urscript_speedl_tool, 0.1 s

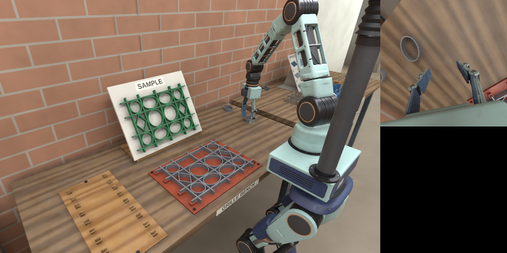R 320 571 1169, 0 100 0, 29 0 -96, 80. Base. Camera 650, 0 48 88, 100 0 0

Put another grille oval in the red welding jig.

speedl(in_tool([0.156, -0.201, 0.005, 0.00, 0.01, 0.21]), a=5)
rq_move(108)
set_base([0.000, 0.000, 0.00])
